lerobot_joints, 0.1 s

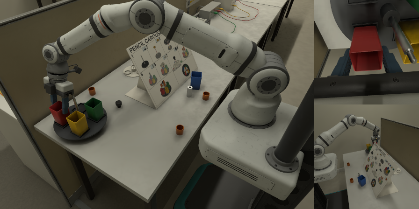R joints -25 60 61 19 55 101, 691 360 107, -2 28 -96, -100 -7 0, 51. Torso joints 491. Base. Camera -9 670 703, 44 -61 -66, -81 -58 -1
{"j1.pos": -25.1, "j2.pos": 59.9, "j3.pos": 61.1, "j4.pos": 18.8, "j5.pos": 54.6, "j6.pos": 100.8, "grip.pos": 46, "t1.pos": 490.8, "forward.pos": 0.0, "left.pos": 0.0, "turn_left.pos": 0.0}

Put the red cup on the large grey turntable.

{"j1.pos": -25.1, "j2.pos": 60.5, "j3.pos": 61.1, "j4.pos": 18.9, "j5.pos": 53.9, "j6.pos": 100.5, "grip.pos": 41, "t1.pos": 490.8, "forward.pos": 0.0, "left.pos": 0.0, "turn_left.pos": 0.0}
